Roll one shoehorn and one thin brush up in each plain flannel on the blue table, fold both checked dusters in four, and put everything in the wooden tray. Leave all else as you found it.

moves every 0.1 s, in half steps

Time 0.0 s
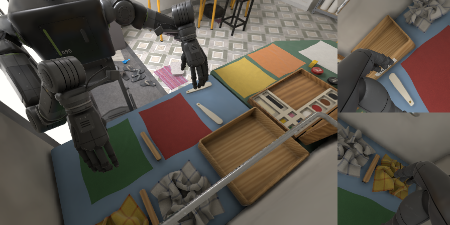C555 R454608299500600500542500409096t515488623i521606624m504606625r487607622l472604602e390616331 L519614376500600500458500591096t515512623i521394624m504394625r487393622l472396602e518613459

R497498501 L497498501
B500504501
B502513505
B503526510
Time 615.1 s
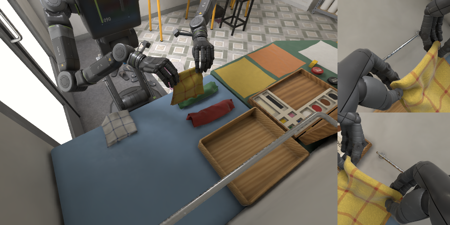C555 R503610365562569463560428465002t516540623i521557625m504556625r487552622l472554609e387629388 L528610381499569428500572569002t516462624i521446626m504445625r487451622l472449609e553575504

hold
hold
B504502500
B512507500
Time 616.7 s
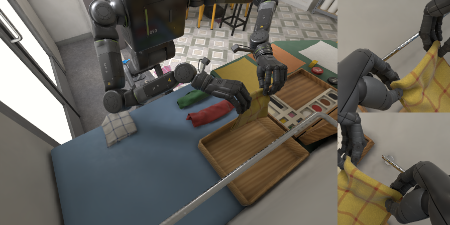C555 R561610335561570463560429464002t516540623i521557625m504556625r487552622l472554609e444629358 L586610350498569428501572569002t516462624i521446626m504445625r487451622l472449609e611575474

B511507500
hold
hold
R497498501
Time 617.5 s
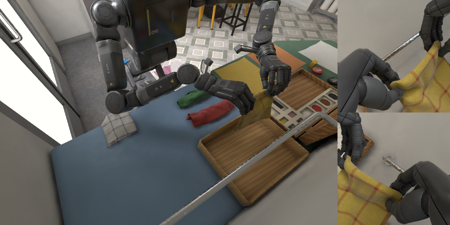C555 R563610334561570463560428464002t516540623i521557625m504556625r487552622l472554609e447629357 L587610349499569428501572569002t516462624i521446626m504445625r487451622l472449609e613575473

hold
hold
hold
hold
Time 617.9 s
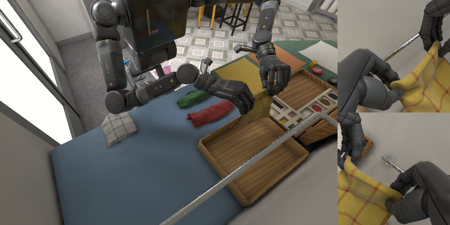C555 R562610334561570463560428464002t516540623i521557625m504556625r487552622l472554609e447629357 L587610349499569428501572569002t516462624i521446626m504445625r487451622l472449609e613575473

hold
hold
hold
hold
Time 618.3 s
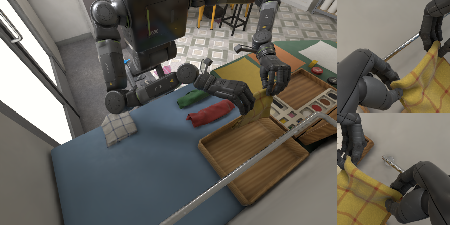C555 R562610334561570463560428464002t516540623i521557625m504556625r487552622l472554609e447629357 L587610349499569428501572569002t516462624i521446626m504445625r487451622l472449609e613575473

hold
hold
hold
hold
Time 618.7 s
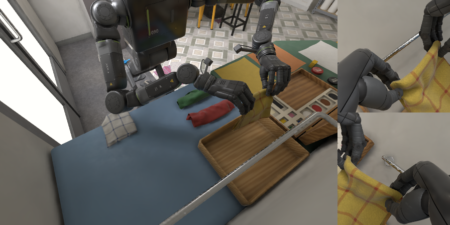C555 R562610334561570463560428464002t516540623i521557625m504556625r487552622l472554609e447629357 L587610349499569428501572569002t516462624i521446626m504445625r487451622l472449609e613575473

hold
hold
hold
hold
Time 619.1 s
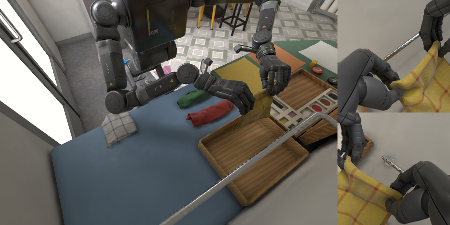C555 R562610334561570463560428464002t516540623i521557625m504556625r487552622l472554609e447629357 L587610349499569428501572569002t516462624i521446626m504445625r487451622l472449609e613575473

hold
hold
hold
hold
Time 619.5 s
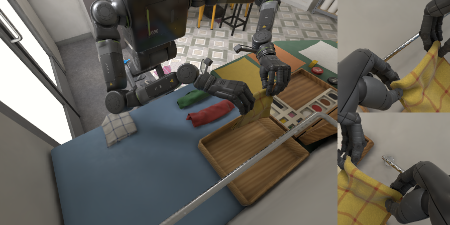C555 R562610334561570463560428464002t516540623i521557625m504556625r487552622l472554609e447629357 L587610349499569428501572569002t516462624i521446626m504445625r487451622l472449609e613575473

hold
hold
R503504491 L503504491
R511512480 L509512480
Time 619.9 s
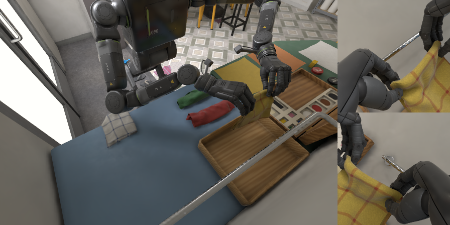C555 R563610333561570463560428464002t516540623i521557625m504556625r487552622l472554609e447629357 L588610349499569428501572569002t516462624i521446626m504445625r487451622l472449609e613576472

R517518470 L515520469
R521522465 L519522464
R521524463 L521522463
R521524463 L522522461500498500500
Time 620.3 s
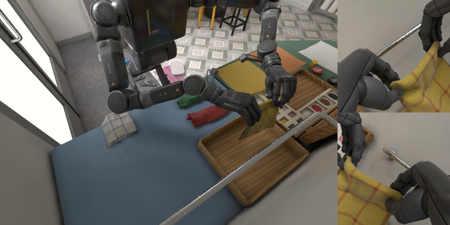C555 R568616325561570463560428464002t516540623i521557625m504556625r487552622l472554609e450628357 L593616341499570428501572569002t516462624i521446626m504445625r487451622l472449609e613581466

R522524461 L522522461
R522524461 L522524461
R522524461 L524524462
R522522461 L524524462
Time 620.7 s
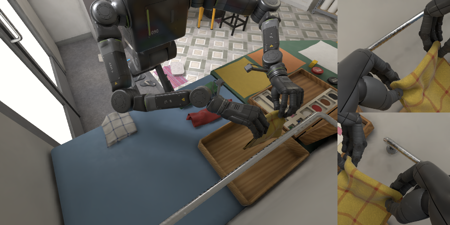C555 R574621317561570463560428464002t516540623i521557625m504556625r487552622l472554609e454627357 L598621332499570428500572570002t516462624i521446626m504445625r487451622l472449609e611588460

R524520462 L524520462
R522518459 L522516459
R523512457 L523512457
R524508455 L523508457
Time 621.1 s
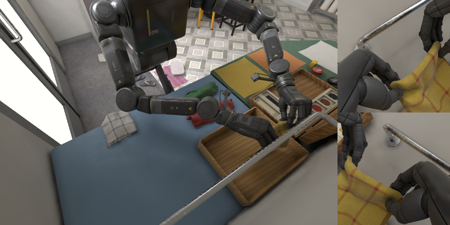C555 R579625309561570463560428464002t516540623i521557625m504556625r487552622l472554609e460623356 L603625324499570428500572570002t516462624i521446626m504445625r487451622l472449609e607596453

R524504455 L525506458
R523506457 L525504458
R520508460 L522506459
R518508466 L519508464e462536455
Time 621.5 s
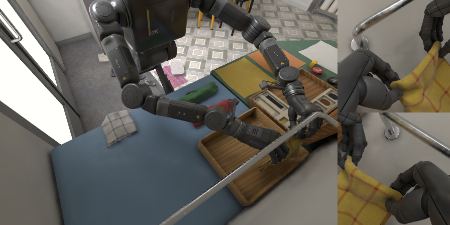C555 R585627299561570463560428464002t516540623i521557625m504556625r487552622l472554609e467617354 L609627314499570428500572570002t516462624i521446626m504445625r487451622l472449609e601603443

R514506473 L513508475e468530464
R508504482 L508508484e476520473
R503502491 L503502491e485510482
Le492504491
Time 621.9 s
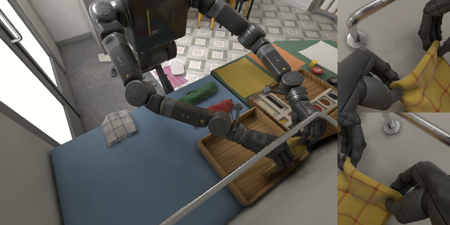C555 R587629296562570463560428464002t516540623i521557625m504556625r487552622l472554609e471613354 L611629311499569428500572569002t516462624i521446626m504445625r487451622l472449609e596608438

hold
hold
R496498501500498500500
hold
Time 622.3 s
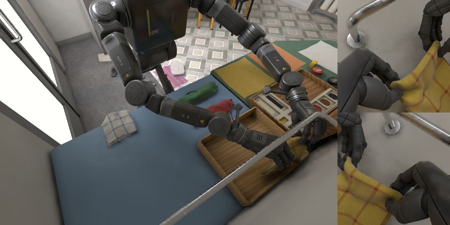C555 R587629296562570464560428465002t516540623i521557625m504556625r487552622l472554609e471613354 L611629311499569428500572569002t516462624i521446626m504445625r487451622l472449609e596608438

hold
hold
hold
R497496503
R495494502 L497494503
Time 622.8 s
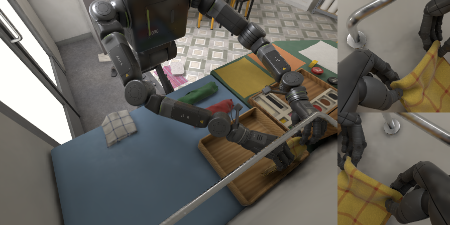C555 R587629296562570464560428465002t516540623i521557625m504556625r487552622l472554609e471612354 L611629311499569428500572569002t516462624i521446626m504445625r487451622l472449609e596608438

hold
R497496503
hold
hold
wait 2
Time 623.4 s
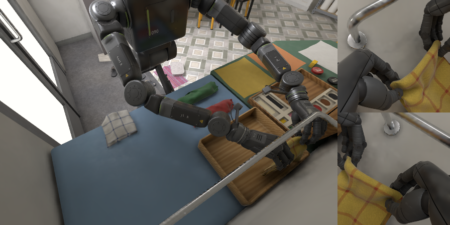C555 R587628296562570464560428465002t516540623i521557625m504556625r487552622l472554609e470613354 L611629311499569428500572569002t516462624i521446626m504445625r487451622l472449609e597607438

R495506502 L497506503
R494514504 L496514505
R492522510 L492522510503500499500
R491524514501500503500 L489522513504500499500
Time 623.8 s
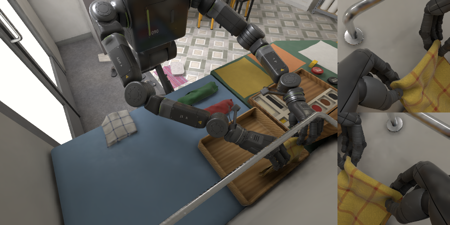C555 R586632297562570464560429465002t516540623i521557625m504556625r487552622l472554609e470615355 L611632312499570429500571570002t516462624i521446626m504445625r487451622l472449609e596609439

R488524517502500505500 L488524517506500500500
R485522520504500506500 L485522520507500498500
R486522523504502506500 L484520522507498498500
R486520523504502506500 L484518522506498500500
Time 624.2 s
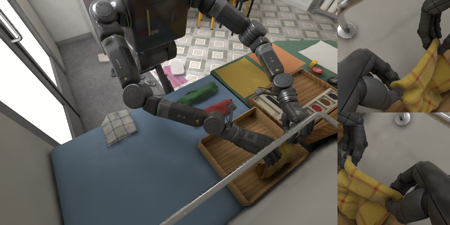C555 R583638301558574465563432462002t516540623i521557625m504556625r487552622l472554609e467619356 L608638317500574432500568574002t516462624i521446626m504445625r487451622l472449609e599608442

R486520523504502506500 L485518520508498501500
R485520520504502506500 L485518520508496501500
R484522522504502508500e487510502 L482520521508496501500
R484520522504502508500 L481520523508496501500
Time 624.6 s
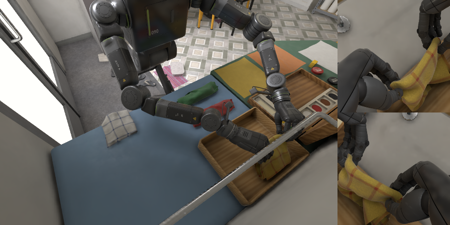C555 R581642306554577467566437460002t516539623i521557625m504556625r487552622l472554609e465622357 L605643321501577436497564577002t516462624i521446626m504445625r487451622l472449609e603602445

R486520523504502506500 L484518522507496498500
R486520523504502506500 L486518523509496499500
R486518523504502508500 L484520522509496499500
R484518522504504508500 L484518522508496501500
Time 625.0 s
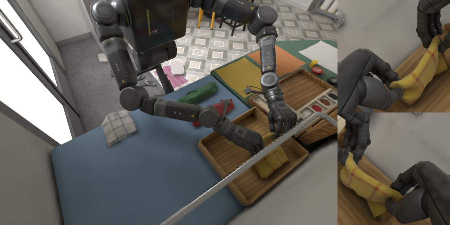C555 R578647310550580468568440457002t516539623i521557625m504556625r487552622l472554609e462625359 L603647325503580440496560580002t516462624i521446626m504445625r487451622l472449609e605594446

R486518523504504506500 L484520522508496501500e504468493
R485520525506502506500 L484518522509496499500e503468491
R485518525506502508500 L482516521509496499500e503472492
R483520524504502508500 L481518523510496501500
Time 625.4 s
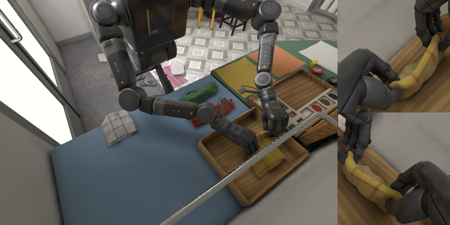C555 R575651314545584470570446453002t516539623i521557625m504556625r487552622l472554609e460628360 L600651330505584445493555583002t516462624i521446626m504445625r487451622l472449609e606588445

R485518525504502506500 L483518524510496501500
R486516523504502506500 L485516525508496501500
R486512523504502506500 L486514523506498500500
R485512520 L487512521504500499500
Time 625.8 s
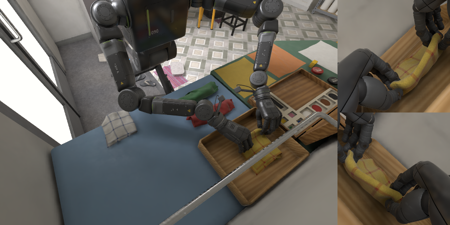C555 R572655319541587472571450451002t516539623i521557625m504556625r487552622l472554609e458631362 L597655335505587450490550586002t516462624i521446626m504445625r487451622l472449609e607585445

R488508517501500503500 L486508516504500499500
R489506513 L490504511
L494500504
L497500503
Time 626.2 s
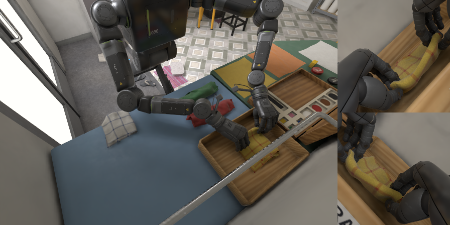C555 R571657322540587472572451450002t516539623i521557625m504556625r487552622l472554609e456633363 L595657337506588452490548587002t516462624i521446626m504445625r487451622l472449609e607585445

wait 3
Rt500507498i500494498m500498499r500501500l500501500 L497496501t500496499i500503499m500500499r500498500l500498500
R497496503502500501500t499498500i500501500m500504500r500508500l499507501 L497496503t500503500i500496500m500494500r500491500l499491501
R496494505t499489501i500510500m500511500r500516501l500513500 L496494505t499510500i500488500m500488500r500484500l499484501
R494494506t499485501i500512500m500512500r500513500l500515500 L494494506502500501500t499513500i500485500m500487501r500481501l500487500
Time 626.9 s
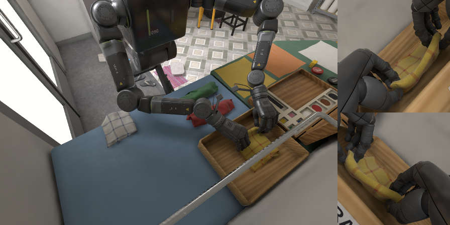C555 R571657322539588473572452450005t516538623i521557625m504559625r487556622l472557610e456632363 L595657337506588452490548587005t516463624i521445625m504442624r487446622l472444610e607585446

R494494506t499486502i500511501r500509500 L494494506r500487500l501491499
R494494504502500501500t500493501r500505499l500507500 L494494504l501493499
R497496503i500502500 L497494503
R497496503 Ll500496500
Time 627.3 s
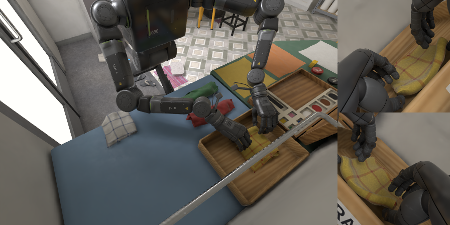C555 R570656323539588474572453450031t515524625i521569626m504569625r487569621l472571610e456632363 L594656338505588453490547587030t515475624i521431626m504431625r487431622l473430609e608583446

Rr500501500 L497496501
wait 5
R498498499
hold
hold
R499498502
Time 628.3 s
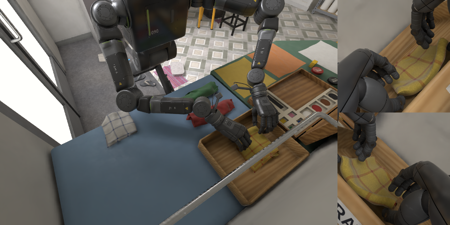C555 R570656323539588474573453450031t515524624i521569625m504569625r487569621l472572610e456632363 L594656339505588453490547587030t515476624i521431626m504431625r487431622l472428609e608583446

hold
hold
R492492510504500508500 L490492509508500501500
R487486519508500513500 L486484516516500501500
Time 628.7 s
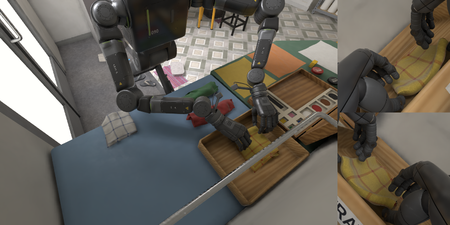C555 R570656323538589474573454449031t515524624i521569625m504569625r487569621l472572610e456632363 L594656339505588453490547588030t515476624i521431626m504431625r487431622l472428609e608582446

R487472521508500513500e501478479 L485472518517500500500
R487466519507500511500 L487464519513500500500
R488456515506500506500 L490458518508500501500e501456504
R489454513 L490454516506500500500e504468514
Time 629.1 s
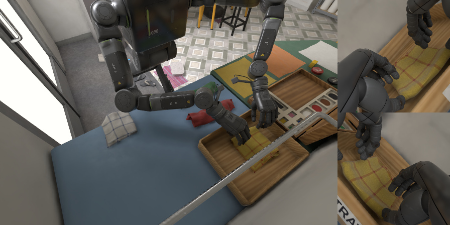C555 R567650328530593479577463447031t515524624i521569625m504569625r487569621l472572610e456628359 L592650343504593463489537592030t515476624i521431626m504431625r487431622l472428609e607569445

R488452515 L488454515e506470521
R488456517500498500500 L488454517500502500500e507480523
R485458518 L487458521e510490531
R483458519499498497500 L486458523498502499500
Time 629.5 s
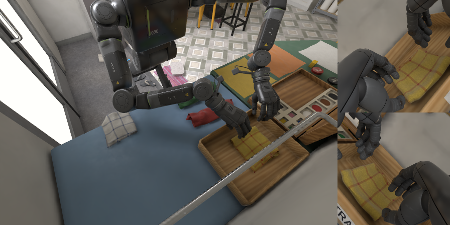C555 R565641331530593480577464448031t515524624i521569625m504569625r487569621l472572610e455626357 L590641347504593464490536593030t515476624i521431626m504431625r487431622l472428609e609565450

R480458521497498497500 L485458525496502501500
R478460522496498494500 L485458525494502500500
R478464522496498494500 L485464526492502499500
R478470520496496494500 L485470525492504499500
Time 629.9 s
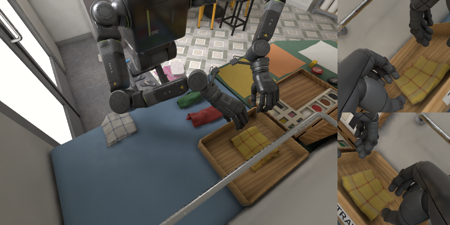C555 R561633335534592478576460450031t515524624i521569625m504569625r487569621l472572610e452627356 L587633352504592460491540591030t515476624i521431626m504431625r487431622l472428609e611563458

R482476517498496495500 L489476520494504500500
R487484513498498495500 L491482514494502498500
R492490506 L493490508496500499500
L497496503
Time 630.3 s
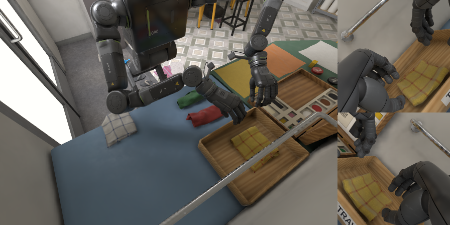C555 R559630338537590477576456452031t515524624i521569625m504569625r487569621l472572610e449627356 L585629355504590456493544590030t515476624i521431626m504431625r487431622l472428609e612564463

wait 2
R497498501
hold
L497500501
hold
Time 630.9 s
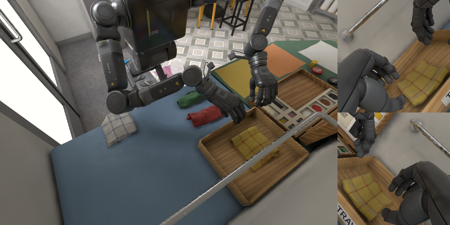C555 R558629338537590476576456452031t515524624i521569625m504569625r487569621l472572610e449627356 L585629355504590456493544590030t515476624i521431626m504431625r487431622l472428609e612564463

hold
hold
B498498500
B491494500
B481487500
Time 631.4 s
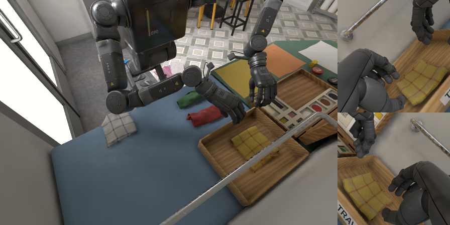C555 R558630338537590477576457452031t515524624i521569625m504569625r487569621l472572610e447627356 L585630355503590456493544590030t515476624i521431626m504431625r487431622l472428609e610564463

B471479500
B463473500
B457469500
B452466500
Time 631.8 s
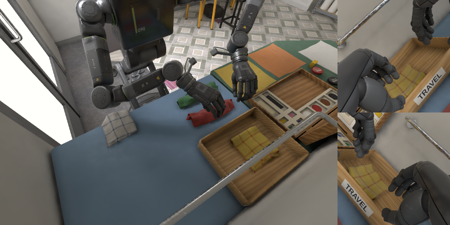C555 R539629346537590476576456452031t515524624i521569625m504569625r487569621l472572610e429627364 L566629363504590456493544590030t515476624i521431626m504431625r487431622l472428609e593564471

L501500498 B449464500
B448463500
B449463500
B452465500
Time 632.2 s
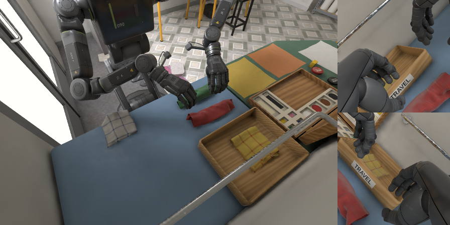C555 R514629357537590476576456452031t515524624i521569625m504569625r487569621l472572610e404627375 L540630374504590456493544590030t515476624i521431626m504431625r487431622l472428609e567564482

B458469499
B463474500
B471480500
B481486500
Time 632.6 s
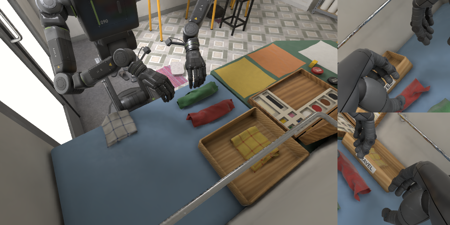C555 R494629365537590476576456452031t515524624i521569625m504569625r487569621l472572610e385627383 L521629382504590456493544590030t515476624i521431626m504431625r487431622l472428609e548564490

B491493500
hold
hold
hold
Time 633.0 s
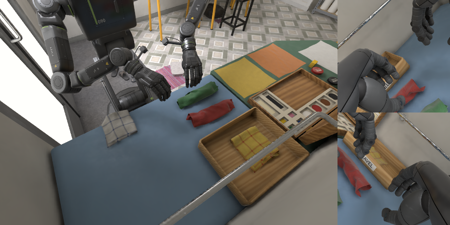C555 R492630366537590477576456452031t515524624i521569625m504569625r487569621l472572610e383627384 L519630383504590456493544590030t515476624i521431626m504431625r487431622l472428609e546564491

hold
hold
R475504512498502495500t500497500i500503500m500504500r500504500l500504500 L473502512494502498500t500504501i500496500m500496500r500496500l500496500
R454514522494506492500t500491500i500509500m500509500r500510500l500509500 L452512522490506499500t500509501i500491500m500491500r500490500l500491500
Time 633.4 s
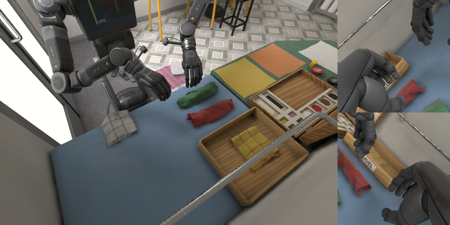C555 R491630367538589476575455452031t515524624i521570625m504570625r487570621l472573610e381628384 L517630383504589455493545589032t515476624i521430626m504430625r487430622l472427609e546566491

R432520532492508487500t500488500i500512500m500512500r500513500l500512500 L430522531485510499500t500512500i500488500m500488500r500488500l501490500
R418524535488510485500t500490500 L419524533483512500500r500490500
R412530533488510485500 L411528531481512500500r500495500l500495500e500564500
R412530529488508485500 L411528526481510500500e496562488
